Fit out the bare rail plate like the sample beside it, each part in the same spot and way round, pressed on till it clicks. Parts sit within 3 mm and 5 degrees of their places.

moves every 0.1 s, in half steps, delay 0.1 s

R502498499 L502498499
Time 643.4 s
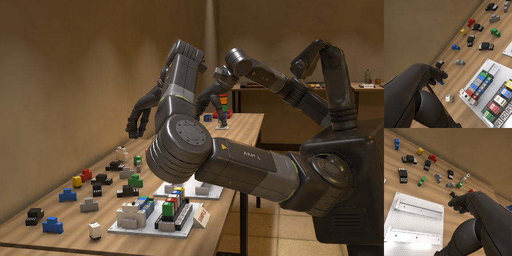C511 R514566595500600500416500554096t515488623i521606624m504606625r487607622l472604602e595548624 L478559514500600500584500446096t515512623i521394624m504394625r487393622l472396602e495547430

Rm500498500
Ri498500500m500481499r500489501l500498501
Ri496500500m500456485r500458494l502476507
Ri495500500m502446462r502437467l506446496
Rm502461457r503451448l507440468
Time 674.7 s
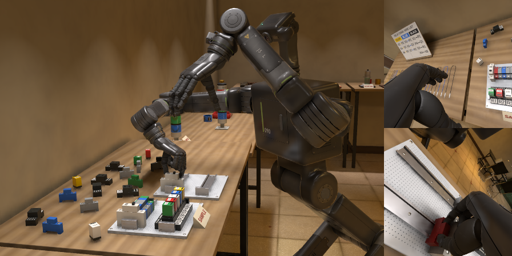C511 R484612589496598479598499479011t515527624i515561625m507545563r490542556l478542551e480562675 L503541506500600500592500540096t515512623i521394624m504394625r487393622l472396602e571545479

R501512504e499498496
R501496502e498490494
R501492502
hold
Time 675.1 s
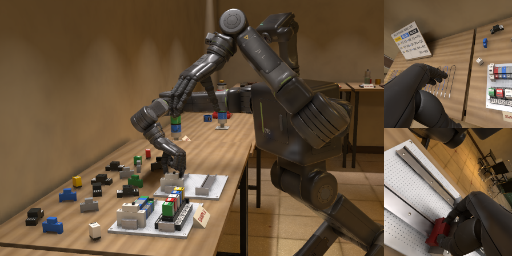C511 R484612589497598480598499479011t516528624i515561625m507545563r490542556l478542551e480561674 L502542506500600500592500540096t515512623i521394624m504394625r487393622l472396602e571545479

Rt500514497i502485495r500501499
R503494501
Rt500510498i502489497
Rt500504499i500497499
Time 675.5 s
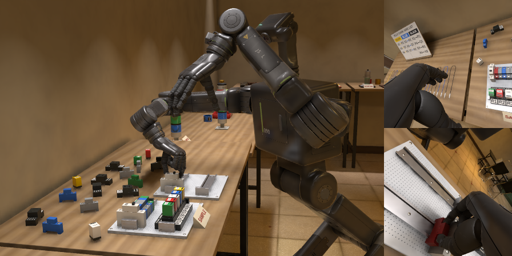C511 R484612589497598480598499479011t516527624i515562626m507545563r490543556l478542551e480561674 L503541506500600500592500540096t515512623i521394624m504394625r487393622l472396602e571545479

R501498502t500500499i500501500r500499501
Rt500499500i500501500
Rt500498500i500502500
R503496501t500498500i500502500
R503490501t500495500i500507500m500500502r500500501l500499501
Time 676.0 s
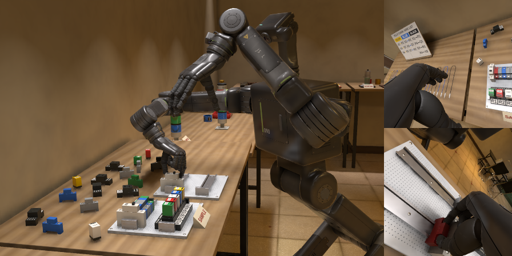C511 R484612589497598480598499479015t515525624i515564626m507545563r490542557l478542551e480561674 L503541506500600500592500540096t515512623i521394624m504394625r487393622l472396602e571545479

R501474502t500490500i500513500m500501504r500499504l500500503
R501454502t500486500i500516499m500499506l500499503
R498426501500502500500t500490500m499500506l501497504
R492408501500508500500t500496500i500506500m499499505r500499505l501498504e500458500
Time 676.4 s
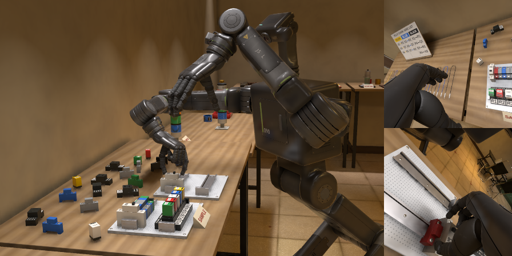C511 R484603589497598480598499479036t515512624i515580625m506545569r490541561l478540555e480558674 L503541506500600500592500540096t515512623i521394624m504394625r487393622l472396602e571545479

R462408502500524500500m500499504l501499503e504456509
R431426504500542500500m500499503r500500504e504466511
R402458506500552500500l500500502e503482507
R383484507500556500500e500492500
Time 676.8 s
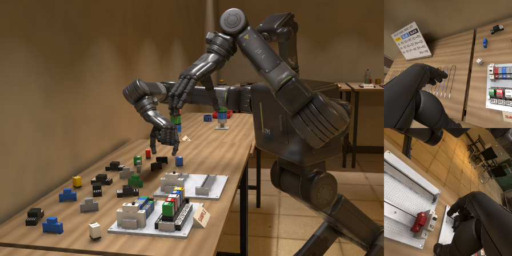C511 R471588590492598482589499455037t515511624i515583626m506544574r491540565l479539558e480550676 L503541506500600500592500540096t515512623i521394624m504394625r487393622l472396602e571545479

R374498508500556500500e500494494
R374502506501556502500e495496483
R377508505501556502500e492498473
R379518504501556502500e493504471
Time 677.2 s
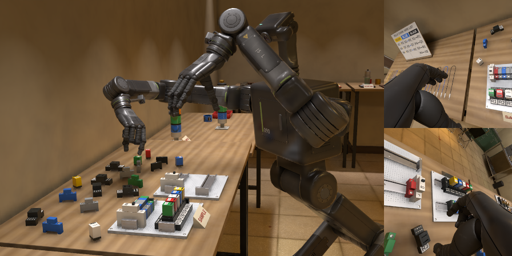C511 R444588591486598487564499423037t515511624i515583626m506544574r490540566l479539559e480550673 L503542507500600500592500540096t515512623i521394624m504394625r487393622l472396602e571545479

R382534505501556502500e490510463
R393554505503554501500e492520462
R418574504501546502500e490530469
R445584502501534502500
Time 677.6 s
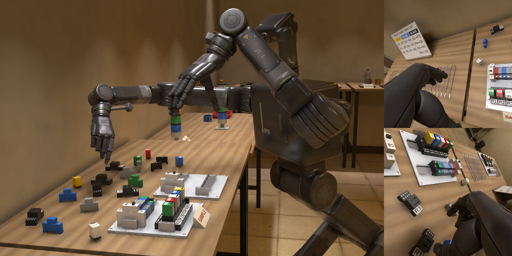C511 R422599592483598494531499405037t515511624i515583626m506544574r490540566l479539559e478553666 L503542506500600500592500540096t515512623i521394624m504394625r487393622l472396602e571545479

R473574502501518504500
R491554499
R500528500499502503500
hold
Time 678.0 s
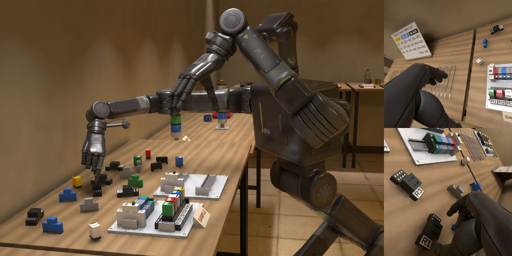C511 R418611592482598496523500403037t515511624i515583626m506544574r490540566l479539559e478559665 L503541507500600500592500540096t515512623i521394624m504394625r487393622l472396602e571545479

hold
R502498499
hold
R502500499t500503500i500498500
R503512501500498500500t500505500i500495500
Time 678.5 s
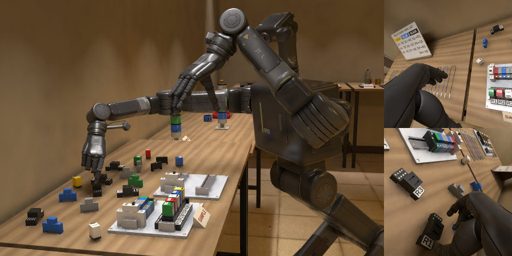C511 R418611592481598495523500403037t515511624i515582626m506544574r490540566l479539559e478559665 L503541506500600500592500540096t515512623i521394624m504394625r487393622l472396602e571545478

R503524503
R503532503500498500500t500504500i500495500
R503530501500498500500t500504500i500495500
R503516501i500495500
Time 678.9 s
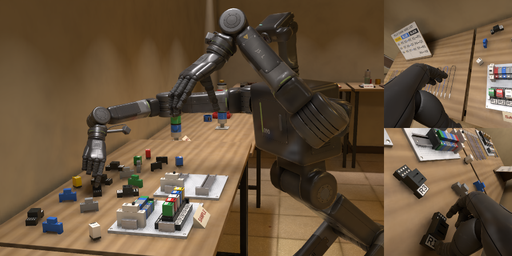C511 R418616592481598495524500403028t515517624i515577626m506544574r490540566l479539559e478562665 L503541506500600500592500540096t515512623i521394624m504394625r487393622l472396602e571545479

R503504501t500504500i500494500
Rt500504500i500494500
Rt500504500i500494500
Rt500504500i500494500
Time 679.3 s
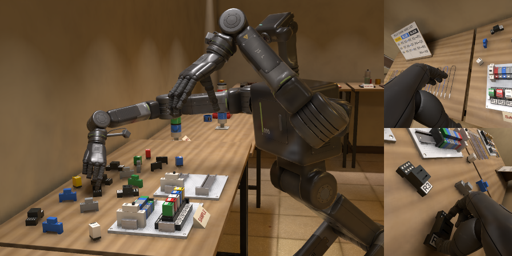C511 R418618592481598495525500403020t516521624i515570626m506544574r490540566l479539559e478563665 L503541507500600500592500540096t515512623i521394624m504394625r487393622l472396602e571545479

Rt500504500i500494500
Rt499500500
Rt500505499i501493498
Rt500511497i501489496m500500497r500500497l500501498
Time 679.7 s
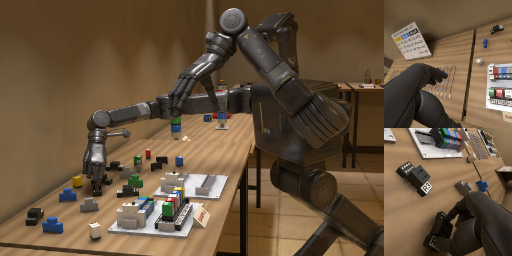C511 R418618592482598495525500403018t515522625i515566626m506544574r490540566l479539559e478563665 L503541506500600500592500540096t515512623i521394624m504394625r487393622l472396602e571545479

Rt501517496i502486495l501500497
Rm500500497r500500497l501500497
R503498501m500500497r500500497l501501498
Rm500500497l500500498
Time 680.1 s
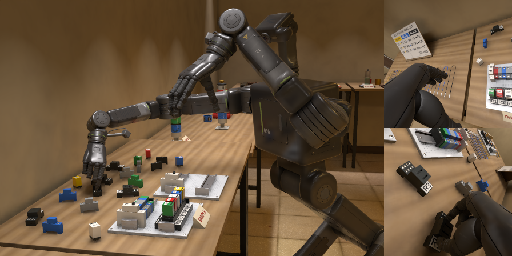C511 R418618592482598495525500403016t515523624i516565625m506544571r491540563l479539556e478563665 L503541507500600500592500540096t515512623i521394624m504394625r487393622l472396602e571545479

Rm500500497r499500497l500500498
hold
Rm500500497r500501497l500501498
R503488501
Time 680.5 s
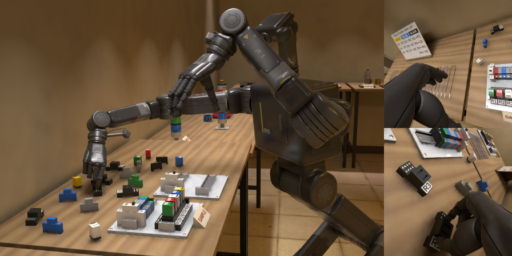C511 R418618592482598495525500403016t515523624i516565625m506544567r490540559l479540554e478563665 L503541507500600500592500540096t515512623i521394624m504394625r487393622l472396602e571545479

R503468501m500500497r500501498l500501498
R513442499500506500500e500464517
R529420497500518500500e505446539
R550414496500534500500t502515496m500501499r500501499l500501499e513436561
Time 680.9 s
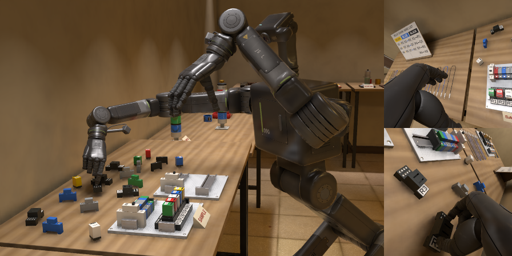C511 R419610592482598496522500402016t515523624i516565625m506544564r490541557l478541552e478556669 L503542506500600500592500540096t515512623i521394624m504394625r487393622l472396602e571545479

R571426494501548502500e520428567
R583444491500556500500e525424559
R588462489499558498500
R587472487499556498500t501515497r499501499
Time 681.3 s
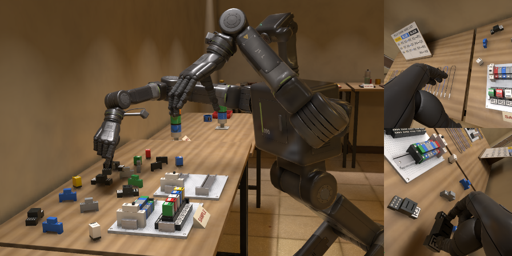C511 R433596591480598503488500401016t516524624i515566625m506545563r490542556l478542551e483541682 L503541507500600500592500540096t515512623i521394624m504394625r487393622l472396602e571545479

R590482488499556498500
R590484488499558498500e516438492
R594488489499560498500e511440474
R601492489500564500500e505446453
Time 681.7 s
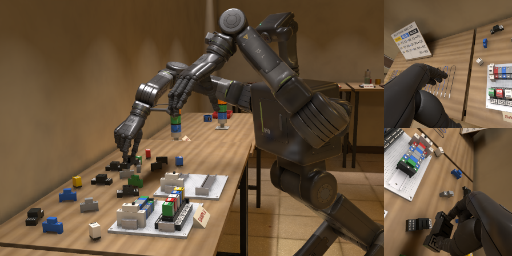C511 R452593589484598510450500414016t516524624i515565625m506545563r490543556l478542551e487529681 L503542507500600500592500540096t515512623i521394624m504394625r487393622l472396602e571545479

R609494487500570500500e500452434
R611496487500572500500e499454410
R611496487500572500500e503454392
R613500486500572500500e508458377
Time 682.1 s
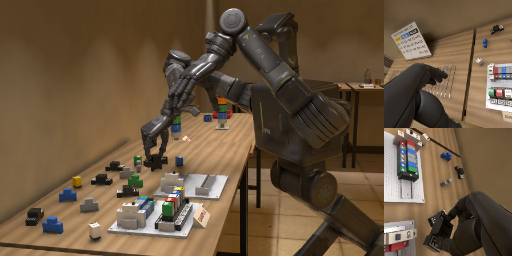C511 R474592587489598516415500447016t516524624i515565625m506545563r490543556l478542551e487519665 L503542506500600500592500540096t515512623i521394624m504394625r487393622l472396602e571545479

R613506488500572500500e515468368
R610516489501572497500e520484365
R603530490501570497500e522500369
R590552493501558497500
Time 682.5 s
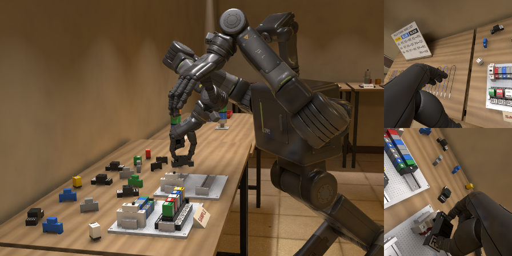C511 R496595585498598519400499495016t516524624i515565625m506545563r490543556l478542551e491514638 L503542506500600500592500540096t515512623i521394624m504394625r487393622l472396602e571545479

R569568495501542497500
R536566499501524497500
R515550500
R503526503499502498500
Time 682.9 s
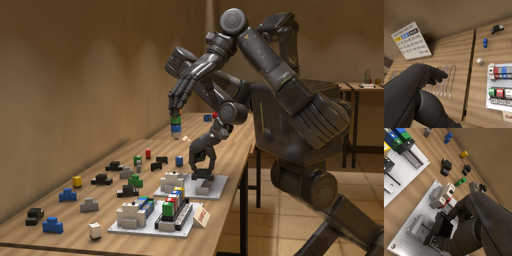C511 R508608584503598520402499521016t516524624i515565625m506545563r490543556l478542551e492522624 L503542506500600500592500540096t515512623i521394624m504394625r487393622l472396602e571545479

hold
hold
hold
R501506491
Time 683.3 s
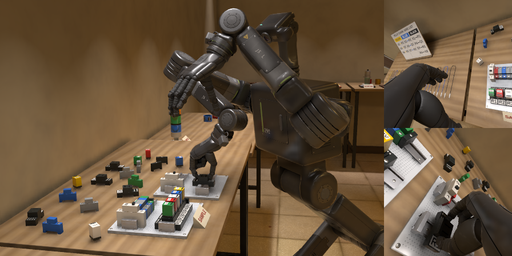C511 R508610584504598519402500521016t516524624i515565625m506545563r490543556l478542551e492523624 L503541506500600500592500540096t515512623i521394624m504394625r487393622l472396602e571545479

R498514484501502502500
R499518486
R499518492
R501522497
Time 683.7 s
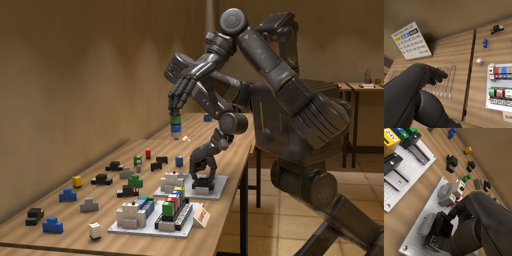C511 R508613581503598520402499522016t516524624i515565625m506545563r490543556l478542551e492526620 L503542506500600500592500540096t515512623i521394624m504394625r487393622l472396602e571545479

R500524500e493526492
R501524502e493528492
R501532504
R501532504
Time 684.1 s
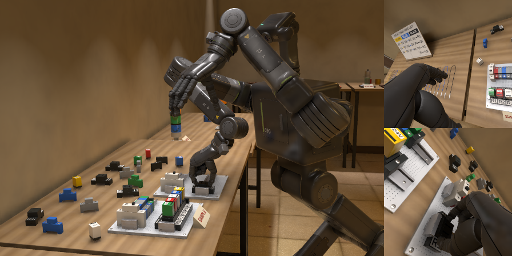C511 R508615580503598519402498522016t513524624i515566625m506545563r490543556l478542551e491529619 L503541507500600500592500540096t515512623i521394624m504394625r487393622l472396602e571544479

R500528504
R498500501500500500500
hold
R498500501
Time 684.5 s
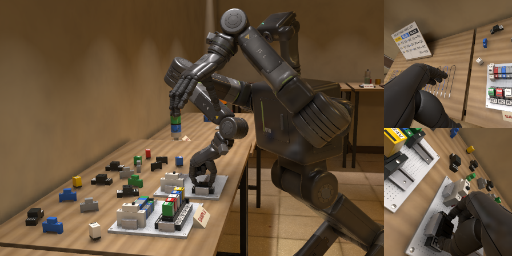C511 R508615580504598519403499522016t514524624i515566625m506545563r490543556l478542551e491529619 L503542506500600500592500540096t515512623i521394624m504394625r487393622l472396602e571545479

hold
hold
R500498504
R500496506499498503500
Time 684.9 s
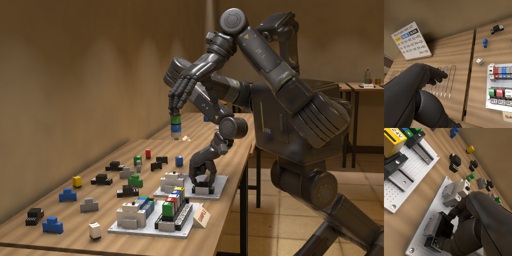C511 R508615580503598519403499522016t514524624i515566625m506545563r490543556l478542551e491528620 L503541506500600500592500540096t515512623i521394624m504394625r487393622l472396602e571545479

hold
Rt501514497
hold
hold
Rt500507499i501493499
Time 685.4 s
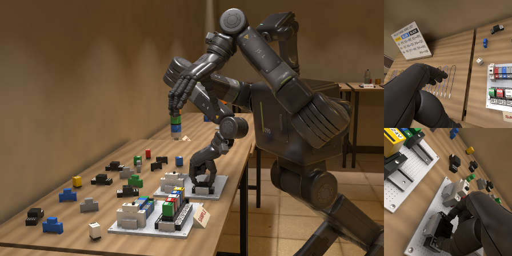C511 R508615580502598519402498521018t515522625i516567625m506545563r490543556l478542551e491528620 L503541506500600500592500540096t515512623i521394624m504394625r487393622l472396602e571545479

Rt500501500i500501500
R501500502t500499500
Rt500499500i500502500
R501498504t500498500i500502500
R501492504t500497500i500503500
R499474503t500491500i500509500m500499504r500499504l501498502
R494452500t500494500i499509500m500498507l500499503
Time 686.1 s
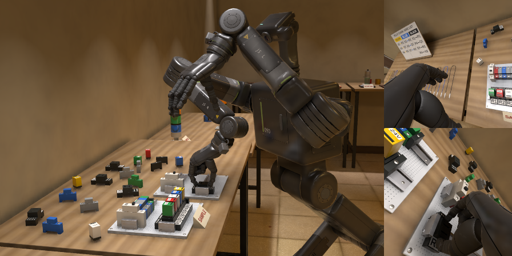C511 R507613580502598519402498521025t515518625i516572625m506544564r490542557l478541551e491527620 L503542506500600500592500540096t515512623i521394624m504394625r487393622l472396602e571545479

R472434494500496500500t500497500m500498507r500498507l501498506
R442430484496490500500m500500506l500499504
R411450475494484500500i500501500m500501504r500501503l500500502e488478556
R386476467492480501500m500501503r500500502l500500502e483498550
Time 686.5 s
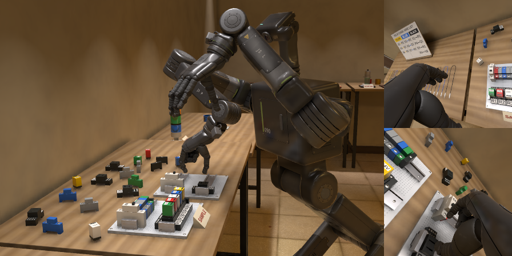C511 R496601577501599517401499515030t515515624i515578625m506543573r490541563l478540557e490521630 L503541506500600500592500540096t515512623i521394624m504394625r487393622l472396602e571544479

R375492465492478501500r500500502l501499502e480514542
R372498464490478502500l501499502e480522536
R372498464489478500500r500500501e481526529
R372498464489478500500e483528522
